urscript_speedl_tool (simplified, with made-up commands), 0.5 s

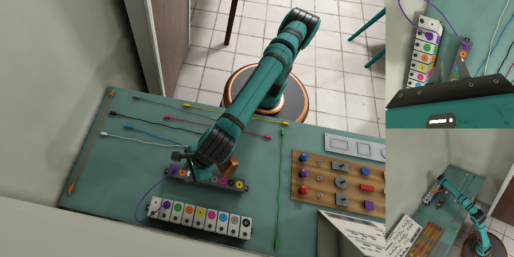R -5 798 198, -35 93 -12, -30 1 95, 31. Camera 1002, 2 91 42, 100 -2 0

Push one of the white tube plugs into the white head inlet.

speedl(in_tool([-0.198, 0.192, 0.117, 0.01, -1.04, 0.54]), a=5)
rq_move(184)
